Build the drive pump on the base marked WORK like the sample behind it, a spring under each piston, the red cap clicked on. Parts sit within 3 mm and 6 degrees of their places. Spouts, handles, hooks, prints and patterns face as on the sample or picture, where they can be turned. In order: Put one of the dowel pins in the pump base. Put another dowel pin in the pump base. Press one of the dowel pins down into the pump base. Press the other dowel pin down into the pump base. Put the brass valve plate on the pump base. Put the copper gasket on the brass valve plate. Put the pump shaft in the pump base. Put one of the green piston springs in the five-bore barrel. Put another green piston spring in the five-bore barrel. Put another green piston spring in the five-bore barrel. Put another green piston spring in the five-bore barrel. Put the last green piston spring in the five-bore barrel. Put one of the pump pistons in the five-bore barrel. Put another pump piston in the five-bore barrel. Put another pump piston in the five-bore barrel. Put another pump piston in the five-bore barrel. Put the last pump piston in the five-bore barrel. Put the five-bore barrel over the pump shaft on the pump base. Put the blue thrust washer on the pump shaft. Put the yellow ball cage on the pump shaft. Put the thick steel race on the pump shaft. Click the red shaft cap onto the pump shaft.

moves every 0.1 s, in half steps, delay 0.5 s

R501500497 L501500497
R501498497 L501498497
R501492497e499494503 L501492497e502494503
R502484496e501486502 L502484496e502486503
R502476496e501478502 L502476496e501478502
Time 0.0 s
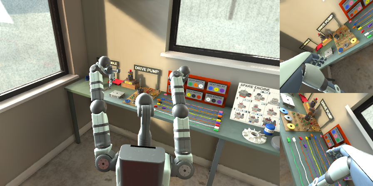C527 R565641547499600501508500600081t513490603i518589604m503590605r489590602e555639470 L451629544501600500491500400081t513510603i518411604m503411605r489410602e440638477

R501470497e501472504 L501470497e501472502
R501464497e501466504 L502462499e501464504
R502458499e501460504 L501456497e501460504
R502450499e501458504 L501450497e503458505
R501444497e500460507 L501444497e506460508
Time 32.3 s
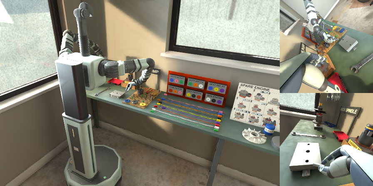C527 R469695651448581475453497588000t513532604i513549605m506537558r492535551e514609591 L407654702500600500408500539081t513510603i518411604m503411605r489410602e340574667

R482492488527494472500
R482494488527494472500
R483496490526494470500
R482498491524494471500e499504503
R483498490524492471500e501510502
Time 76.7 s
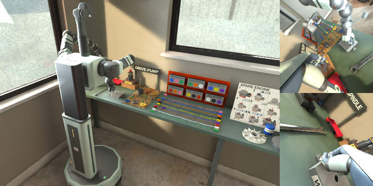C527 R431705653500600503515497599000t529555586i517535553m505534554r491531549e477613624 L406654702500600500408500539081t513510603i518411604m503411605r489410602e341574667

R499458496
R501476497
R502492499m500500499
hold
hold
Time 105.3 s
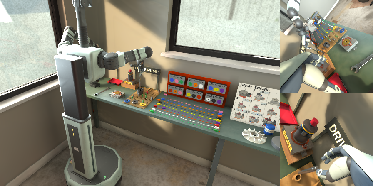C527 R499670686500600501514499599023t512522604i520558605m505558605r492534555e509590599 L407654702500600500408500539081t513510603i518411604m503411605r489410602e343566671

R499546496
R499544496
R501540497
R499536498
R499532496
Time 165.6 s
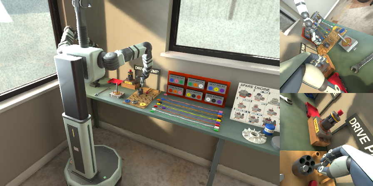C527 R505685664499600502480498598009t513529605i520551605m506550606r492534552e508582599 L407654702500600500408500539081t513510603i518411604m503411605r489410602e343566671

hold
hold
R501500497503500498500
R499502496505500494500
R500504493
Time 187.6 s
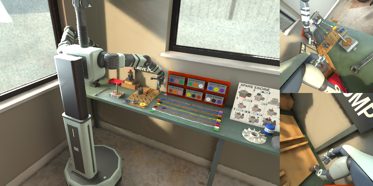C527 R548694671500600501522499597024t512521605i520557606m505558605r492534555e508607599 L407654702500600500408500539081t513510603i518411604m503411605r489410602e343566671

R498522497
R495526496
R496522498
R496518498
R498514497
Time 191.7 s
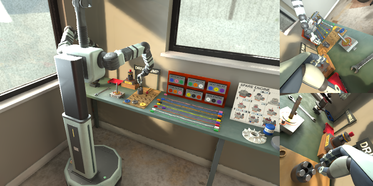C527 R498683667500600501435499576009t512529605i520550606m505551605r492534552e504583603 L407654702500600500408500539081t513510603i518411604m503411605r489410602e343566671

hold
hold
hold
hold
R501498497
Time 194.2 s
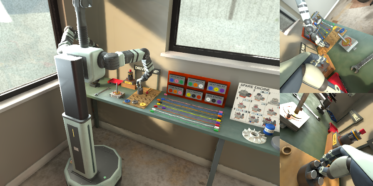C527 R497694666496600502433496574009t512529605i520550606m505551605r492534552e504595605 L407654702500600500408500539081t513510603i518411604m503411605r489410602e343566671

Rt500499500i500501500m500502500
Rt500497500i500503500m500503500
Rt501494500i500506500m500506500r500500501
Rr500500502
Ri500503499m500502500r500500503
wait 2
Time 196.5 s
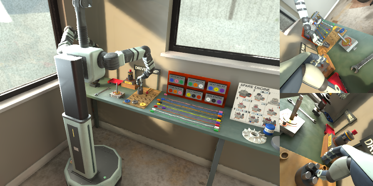C527 R498687666490600499438495578028t512519604i520560605m506560605r492534555e505590603 L407654702500600500408500539081t513510603i518411604m503411605r489410602e343566671

R507504493486518522500
R508506490488514518500
R506504491494510509500
hold
R498498497500500500500
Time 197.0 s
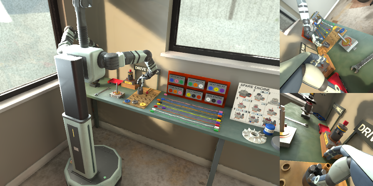C527 R499686665467594487455497589062t512502605i520577605m506577605r492534555e508597600 L407654702500600500408500539081t513510603i518411604m503411605r489410602e343566671

hold
hold
hold
hold
hold
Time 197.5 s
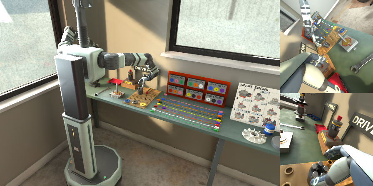C527 R501687663456588484463499593067t512500604i520579605m506579605r492534555e510603597 L407654702500600500408500539081t513510603i518411604m503411605r489410602e343566671

R496498498
hold
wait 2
R499514498
R499530498
R498536497
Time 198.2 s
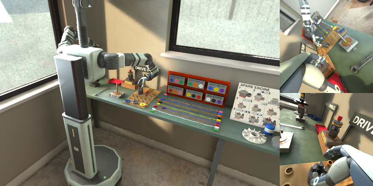C527 R501687663456588484463499593067t512500604i520579605m506579605r492534555e509603597 L407654702500600500408500539081t513510603i518411604m503411605r489410602e343566671

R498532497
R498530497
R498524497
R498520497
R499514498
hold
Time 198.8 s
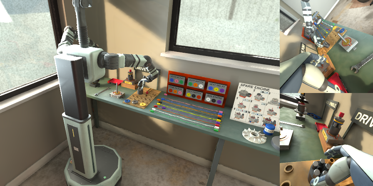C527 R501692663456588483463499593067t512500604i520579605m506579605r492534555e508608598 L407654702500600500408500539081t513510603i518411604m503411605r489410602e343566671

R498500497
R498498497
hold
hold
Rt500502500i500497500m500498500
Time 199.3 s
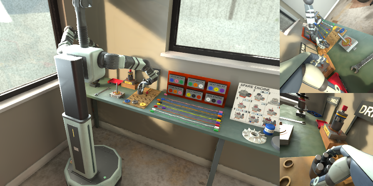C527 R501699663456588483463499593067t512500604i520579605m506579605r492534555e506616599 L407654702500600500408500539081t513510603i518411604m503411605r489410602e343566671

Rt500505500i500494500m500495500
Rt500505500i500494500
Rt500505500i500494500m500495500
Rt500505500i500494500m500495500
Rt500505500i500494500m500495500
Rt500505500i499500500m500495500
Ri499497500m500498500
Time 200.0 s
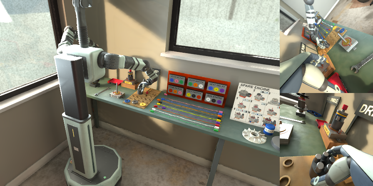C527 R501700663456588484463499593060t512503604i520575605m506576605r492534555e505616599 L407654702500600500408500539081t513510603i518411604m503411605r489410602e343566671

Rt501514499i499493500m500494499r500500498
Rt502523497i499488499m499490498
R498494497t502524497i499488499m499489498r500500498
R495472496t502524496i499486498m500488497r500500498
R491446497t502524496r500500498
R476418497r500500498
R457404491m500488498r500500498
R435406484e514392488
R422420481500498500500r500500498e504408488
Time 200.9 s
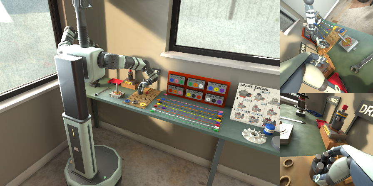C527 R501699663456588483463499593050t512508605i519570605m505571605r492534553e506616599 L407654702500600500408500539081t513510603i518411604m503411605r489410602e343566671

R409436480e495428496
R405448478
R403450479500498500500t504525496i499487499r500501498
R402452478
R400454479
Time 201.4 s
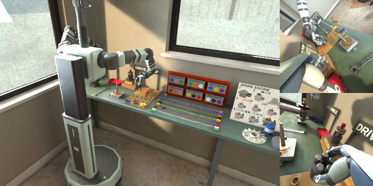C527 R490680661456588484463499593049t511508605i520569605m505570605r492534550e510593597 L407654702500600500408500539081t513510603i518411604m503411605r489410602e343566671

R402458478
R412466481501498502500t505525496r499501500
R423476483
R442496486
R462508490
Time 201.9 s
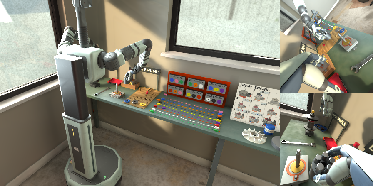C527 R466668656456588483462499593049t511508605i520570605m505570605r492535547e508575596 L407654702500600500408500539081t513510603i518411604m503411605r489410602e343566671

R481508494
hold
R501496497
hold
Rt502525496
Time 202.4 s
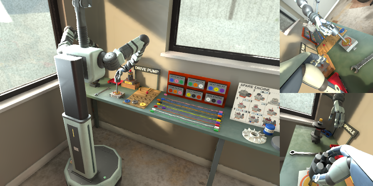C527 R446664653456588483461498592049t513508605i520570605m505570605r491536547e502569599 L407654702500600500408500539081t513510603i518411604m503411605r489410602e343566671

hold
hold
R503496498
hold
hold
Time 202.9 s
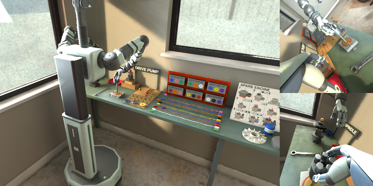C527 R444665652456588483461498592049t513508605i520570605m505570605r491536547e502570601 L407654702500600500408500539081t513510603i518411604m503411605r489410602e343566671

hold
R499496498
R500500500498502501500
R500504500
R501508497
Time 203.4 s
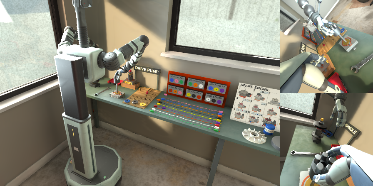C527 R445665652456588483461498592049t512508605i520570605m505570605r491536547e502570601 L407654702500600500408500539081t513510603i518411604m503411605r489410602e343566671

R501510497
R501514497
R501516497
R501522497
R499532496
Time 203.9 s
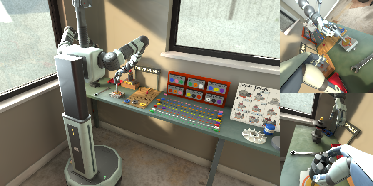C527 R445666653455588483462499593049t512508605i520570605m505570605r491536547e502571601 L407654702500600500408500539081t513510603i518411604m503411605r489410602e343566671

R501544497
R501552497
R501554497
R501550497
R501546497e500548507
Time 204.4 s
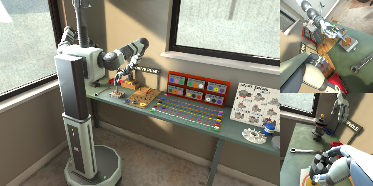C527 R445672653455588483462499593049t512508605i520569605m505570605r491536547e502575603 L407654702500600500408500539081t513510603i518411604m503411605r489410602e343566671

R501536497
R501526497
R501516497
R499510498
R499502498
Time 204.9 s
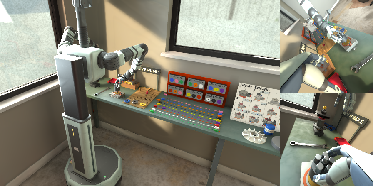C527 R445686653455588483462499593049t512508605i520569605m505570605r491536547e501587607 L407654702500600500408500539081t513510603i518411604m503411605r489410602e343566671

hold
hold
hold
R501498497t502513499i500494500m499494499
Rt501500500i500499500m500499500
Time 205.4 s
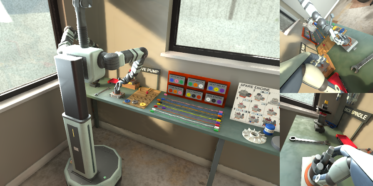C527 R445693653455588483462499593049t512508605i520570605m505570605r491536547e501594608 L407654702500600500408500539081t513510603i518411604m503411605r489410602e343566671

Rt500499500i500501500m500501500
hold
Rt499500500i500501500m500501500
Rt500499500i500501500m500501500
Rt500495500i500505500m500505500
R501500497t501494500i500507500m500507500r500499504
hold
Rt501498500r500499505
R501482497r501499504
R501454497500502500500r501499504
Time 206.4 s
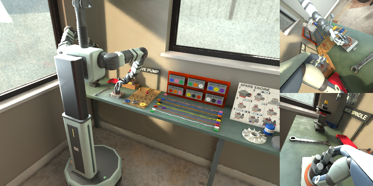C527 R445693653455588483462499593054t511505605i520572606m505572606r491536547e501594608 L407654702500600500408500539081t513510603i518411604m503411605r489410602e343567671

R502426496501510494500t500501500
R503408491501520487500
R512410479499528481500
R526428463498532480500
R536462451498534480500
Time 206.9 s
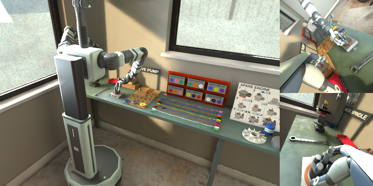C527 R445692653455588483462499593067t512500605i520578606m505579606r491534553e501593608 L407654702500600500408500539081t513510603i518411604m503411605r489410602e343567671

R542498444499532481500
R540524446499532481500
R538536450499532481500
R535542449498532480500e503528515
R534542450498534480500
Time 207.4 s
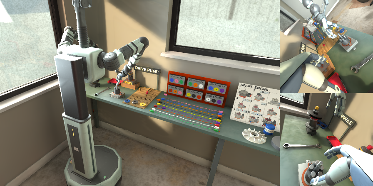C527 R447672649463592490480503598066t512500605i520579606m505579606r492534555e502571601 L407654702500600500408500539081t513510603i518411604m503411605r489410602e343567671

R534546450499534481500
R535550449501534480500
R537554448500532478500
R536556451499530481500
R529556461500524486500
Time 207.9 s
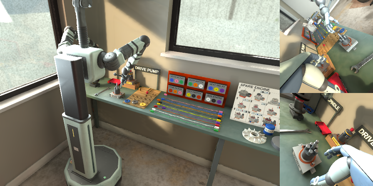C527 R458677636477597498511505599066t512500605i520579606m505579606r492534555e503571599 L407654702500600500408500539081t513510603i518411604m503411605r489410602e343567671

R520554472500516490500
R515540483500510493500
R508520490
hold
hold
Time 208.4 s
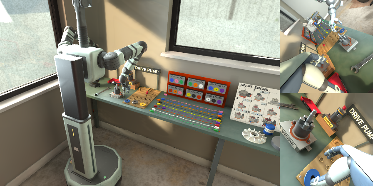C527 R468691623494600501540502592066t512500605i520579606m505579606r492534555e499584609 L407654702500600500408500539081t513510603i518411604m503411605r489410602e343566671

hold
hold
hold
R500498500
hold
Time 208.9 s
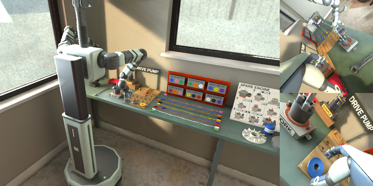C527 R471700619500600501548500588066t512500605i520579606m505579606r492534555e499597610 L407654702500600500408500539081t513510603i518411604m503411605r489410602e343566671

R497498499
hold
hold
R498510497
R498520497
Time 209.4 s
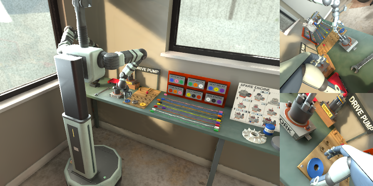C527 R471700620500600501548500588066t512500605i520579606m505579606r492534555e499597610 L407654702500600500408500539081t513510603i518411604m503411605r489410602e343566671

R498522497
R499518498
R498516497
R498512497
R499506498
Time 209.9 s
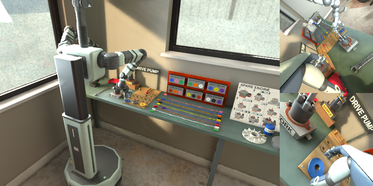C527 R471701620500600501548500588066t512500605i520579606m505579606r492534555e499598610 L407654702500600500408500539081t513510603i518411604m503411605r489410602e343566671

hold
hold
hold
Rt500502500i500498500m500497500
Rt500504500i500496500m500496500
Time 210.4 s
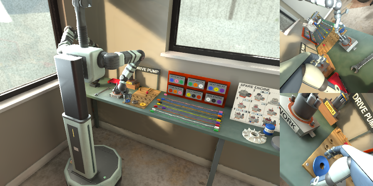C527 R471705620500600501548500588066t512500605i520579606m505579606r492534555e495600613 L407654702500600500408500539081t513510603i518411604m503411605r489410602e343566671

Ri500496500m500496500
Rt500504500i500496500m500495500
Rt500504500i500496500m500495500
Rt500504500i500496500m500495500
Rt500504500i500496500m500495500
Rt500500499i500496500m500499500
Rt500499500i500495500
Rt500502500i500500499m500498499
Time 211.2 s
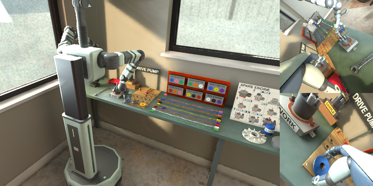C527 R471706620500600501548500588057t513504605i520574606m505574606r492534555e495600613 L407654702500600500408500539081t513510603i518411604m503411605r489410602e343566671

Rt500508500i500499500m500496499r500500499
Rt501511500i500498500m500495499r500500497
R497486499
R492464503i500496499m500494499
R486446512500498500500t500509499r500500498e529492475
R478438525i499496500r500500498e496490505
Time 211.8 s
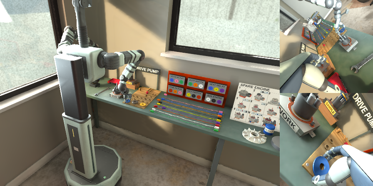C527 R471706620500600501548500588051t513505604i520569605m505570606r492534555e495600613 L407654702500600500408500539081t513510603i518411604m503411605r489410602e343566671

R471436535500496500500t500509499i499495500m500494499r500500498e470474528
R462432548t500506500i500495500m500495500r500500498e439442549
R457434554501496497500t499498501i501500500m500501501r500500504e415416556
R467452537t499500501i501498501m500499501r500500506e436434537
R484480511t499503501i500496501m500496501e475474513
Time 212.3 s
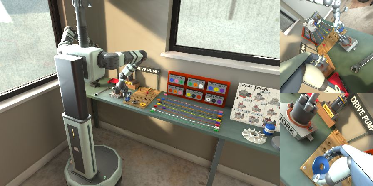C527 R469700621499600500547500588045t513510605i520568605m505567605r492534552e500600609 L407654702500600500408500539081t513510603i518411604m503411605r489410602e343566671

Rt500505500e502496499
R504502495t500506500i500494500m500495500
Rt500506500i500493500m500494500
Ri500493500m500494500
Rt500505500i500493500m500495500
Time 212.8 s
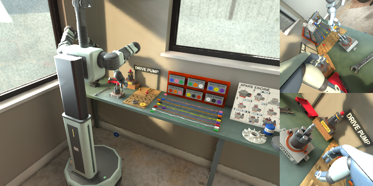C527 R461684632500600500544500590034t513517605i520563605m505562605r492533554e485586619 L406654702500600500408500539081t513510603i518411604m503411605r489410602e343566671

Rt500506500i500493500m500494500
Rt500506500i500493500m500494500
Rt500506499i500493499m500494499
R504498495t500506499i500494499m500494499 L502496496
R521496481t500505500 L502480496
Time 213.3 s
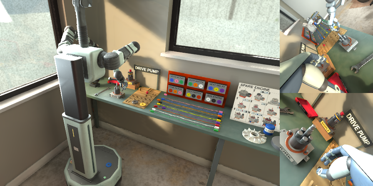C527 R461684632500600500545500589016t513525605i520554606m505553606r492534556e485586619 L407654702500600500408500539081t513510603i518411604m503411605r489410602e343566671

R542494466500498500500t500504500 L501460497
R554494458500496500500t500503499i499497499r500500499e586480434 L502454496
R555494457500494500500t501508497i498495498m500496498r500500497e592470415 L501460494
R549494459500494500500t500504498i499497499m500497499e593472395 L502464496
R545494459500492500500r500500497e595482374 L499466498
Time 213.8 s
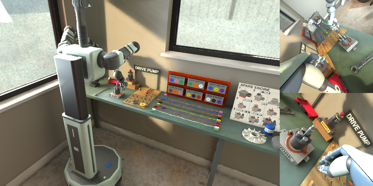C527 R461684632500600500544500590000t513533604i520543605m505545605r492534556e485586619 L407654702500600500408500539081t513510603i518411604m503411605r489410602e343566671

R540494460498492501500e590498356 L499466498
R538494460500490500500r500501498e579520339 L499466496
R538496460500490500500e558528344 L499468496
R544498451500490500500e535520350 L501464497
R545500438500488500500e516512351 L499458498
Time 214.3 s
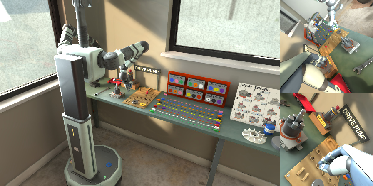C527 R473683623500600500541500591000t512536604i520542605m505542605r492534554e505580602 L407645702500600500408500539081t513510603i518411604m503411605r489410602e342561668

R541502428500486500500e500506355 L497454499
R529504426503484501500e491490399 L497454499
R521508425501484502500e490470464 L499456498
R521512418499486498500e494466495 L498456501
R516516407499484498500e496480501 L498452501
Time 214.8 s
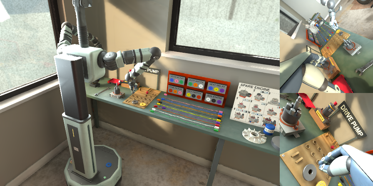C527 R485682612500600500535500594000t512535604i520541605m505542605r492535551e522584563 L407636702500600500408500539081t513510603i518411604m503411605r489410602e340557666

R510520398499482498500 L497444499
R506526392500480500500 L498440497
R499538396500480500500 L498440497
R488554409500480500500 L498442497
R477570428498478501500 L499440498
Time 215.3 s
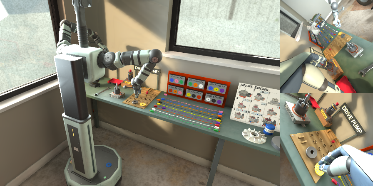C527 R492683594499600501522499598000t512535604i520541605m505542605r492535551e521580542 L407625702500600500408500539081t513510603i518411604m503411605r489410602e340553663

R469586451498478501500 L499440498
R463594474500478500500 L497440499
R461596496500480500500 L497442499
R458596507500478500500 L497442499
R459596511500478500500e447598447 L497442499
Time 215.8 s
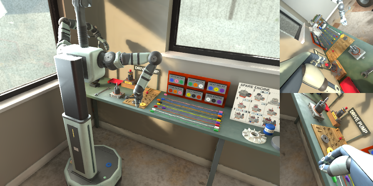C527 R493692569500600501505499600000t512535604i520541605m505542605r492535551e520585536 L407610702500600500408500539081t513510603i518411604m503411605r489410602e339548659

R456596511500480500500e447598466 L497442499
R450594512500480500500 L497442499
R441588509500480500500 L497442499
R430576504500480500500 L496440498
R418564498500482500500 L498444497
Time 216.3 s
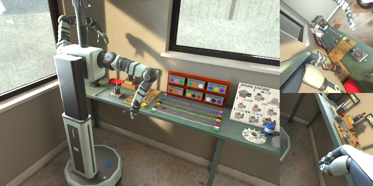C527 R485716563500600501485499599000t512535604i520541605m505542605r492535551e512607517 L407595702500600500408500539081t513510603i518411604m503411605r489410602e341544656

R408550493500482500500 L498448497
R402536488500482500500 L497460499
R398522483500484500500e463536503 L497478499
R397512481500486500500
R403508482499486498500
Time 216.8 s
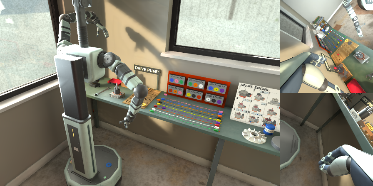C527 R471740566500600501467499594000t512535604i520541605m505542605r492535551e498631512 L407580702500600500408500539081t513510603i518411604m503411605r489410602e344541653

R414504481499490498500e475526510
R431502484500492500500e490522521 L498500497
R454502490500494500500e496518519
R475502495e497510509
Re499504503
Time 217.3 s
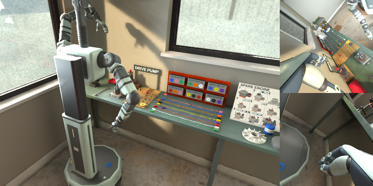C527 R446749563500600501454499589000t512535604i520541605m505542605r492535551e486643513 L407572702500600500408500539081t513510603i518411604m503411605r489410602e347540653

hold
hold
hold
hold
L497500499
